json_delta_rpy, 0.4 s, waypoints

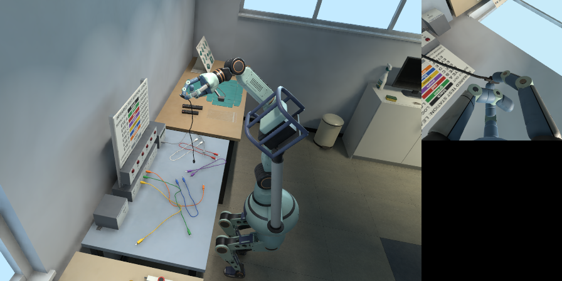R 414 183 675, 69 62 -37, 27 26 93, 18, tips 0 27 105, 12 3 144, -11 3 144. Base. Camera 212 1174 1236, 6 -79 -61, -98 -16 10

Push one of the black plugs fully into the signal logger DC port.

{"arm": {"position": {"x": 0.6, "y": 142.2, "z": -57.1}, "rotation": {"roll": 7.1, "pitch": -5.5, "yaw": 27.5}, "grip": 0.02, "thumb": {"thumb_x": 0.0, "thumb_y": 0.0, "thumb_z": -0.1}, "index": {"index_x": -11.8, "index_y": -1.6, "index_z": -5.7}, "middle": {"middle_x": 12.0, "middle_y": -1.6, "middle_z": -5.8}}}
